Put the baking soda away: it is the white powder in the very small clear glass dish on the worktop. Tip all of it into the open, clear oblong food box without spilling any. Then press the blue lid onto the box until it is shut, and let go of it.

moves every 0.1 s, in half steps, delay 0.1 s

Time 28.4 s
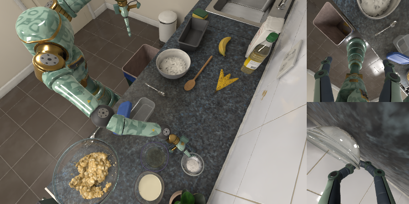C563 R529676272574545451512564576000t500496594i500504596e439631304 L463611399500600500519500402083t500550596i500451597e434588452

hold
R496488504
R495480507499502501500
R497474508499504501500
R498472510
R498466510499504501500
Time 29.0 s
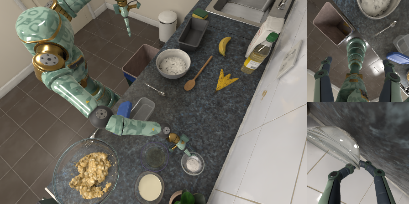C563 R529673273573546450512564576000t500496594i500504596e438630303 L463611399500600500519500402083t500550596i500451597e434587452

R500460511499504501500
R501452513499504501500
R501446513500506500500
R501444513501506499500e506474497
R501448513500506497500
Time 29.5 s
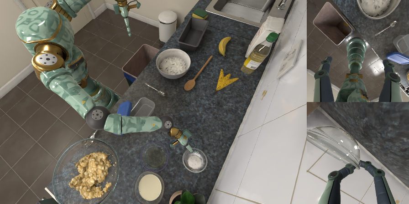C563 R530662275571546446515565575000t500496594i500504596e438625300 L463611399500600500519500402083t500550596i500451597e434588452

R498466510
R497486506
hold
hold
hold
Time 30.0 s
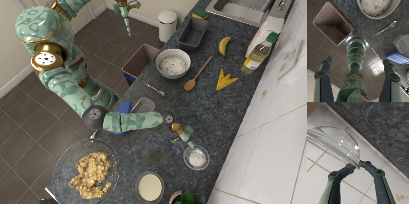C563 R530655277570546445517564575000t500496594i500504596e438622299 L463611399500600500519500402083t500550596i500451597e435587452

hold
hold
R497498503
hold
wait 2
R494494511510506502500
